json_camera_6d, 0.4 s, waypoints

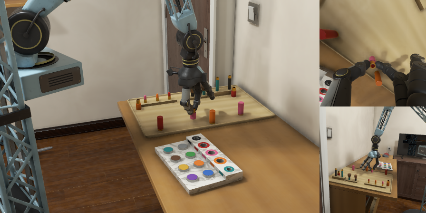R 129 3 1511, 8 89 44, 54 -41 73, 11, tips 0 -19 175, 30 108 170, 0 16 178, -30 112 167. Camera 690, -4 -91 -41
{"arm": {"position": [0.129, 0.003, 1.511], "rotation": [-0.837, -0.182, 0.516, 0.541, -0.412, 0.733], "gripper": 0.011, "thumb": [0.000, -0.019, 0.175], "index": [0.030, 0.108, 0.170], "middle": [0.000, 0.016, 0.178], "ring": [-0.030, 0.112, 0.167]}}

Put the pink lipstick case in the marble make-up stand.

{"arm": {"position": [0.140, 0.011, 1.431], "rotation": [-0.837, -0.184, 0.515, 0.542, -0.412, 0.733], "gripper": 0.000, "thumb": [0.000, -0.010, 0.173], "index": [0.030, 0.102, 0.173], "middle": [0.000, 0.002, 0.172], "ring": [-0.030, 0.103, 0.173]}}
